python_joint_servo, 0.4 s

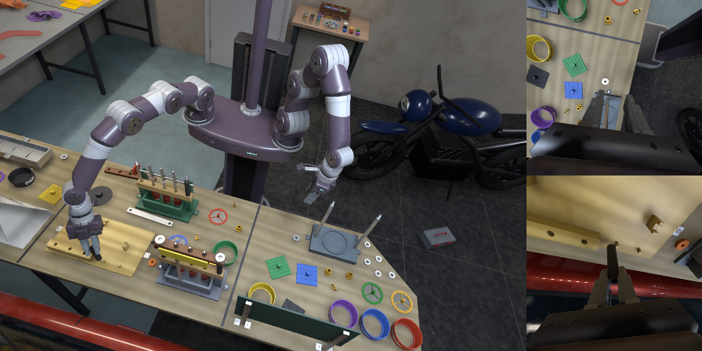R joints 21 69 5 58 34 36 -77, 639 -337 106, 36 21 -91, -50 86 0, 17. L joints 37 3 19 124 11 41 45, 287 320 273, -1 -17 -99, -100 -1 1, 36. Torso joints 719. Base. Camera 976 208 1132, -64 -6 -77, -25 96 13
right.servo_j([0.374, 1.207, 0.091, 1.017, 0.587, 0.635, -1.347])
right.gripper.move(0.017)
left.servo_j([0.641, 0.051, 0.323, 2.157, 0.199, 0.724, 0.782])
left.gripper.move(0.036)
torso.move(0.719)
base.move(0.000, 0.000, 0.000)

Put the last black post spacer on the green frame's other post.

right.servo_j([0.401, 0.898, 0.189, 1.306, 0.646, 0.592, -1.469])
right.gripper.move(0.000)
left.servo_j([0.641, 0.051, 0.324, 2.158, 0.199, 0.724, 0.781])
